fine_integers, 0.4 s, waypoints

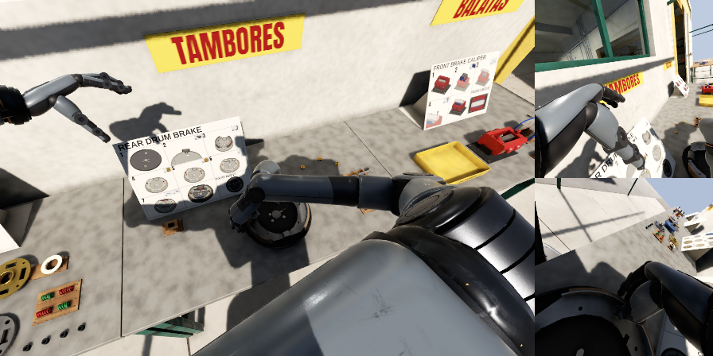R 426 -152 75, 1 -11 -99, 1 99 -11, 17, tips 17 30 124, 25 63 124, 6 64 125, -13 40 66. L 639 36 469, -12 -62 -78, -60 67 -44, 96, tips 17 13 122, 29 -106 123, 6 -107 125, -18 -107 121. Camera 113 -38 783, 51 -31 -81, -52 -85 0
42560,-15212,7496,212,31212,-1781,1678,1706,3017,12393,2500,6339,12439,560,6351,12470,-1309,3994,6614,63922,3579,46890,8013,-25697,8376,9600,1692,1270,12194,2906,-10599,12348,560,-10690,12459,-1799,-10700,12100

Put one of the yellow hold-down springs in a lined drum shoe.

42564,-15426,10987,345,31217,-1780,1683,1725,3038,12394,2540,6411,12446,560,6337,12466,-1328,3990,6622,63924,3599,46890,8015,-25698,8376,9600,1684,1261,12196,2905,-10594,12350,560,-10686,12460,-1800,-10704,12098
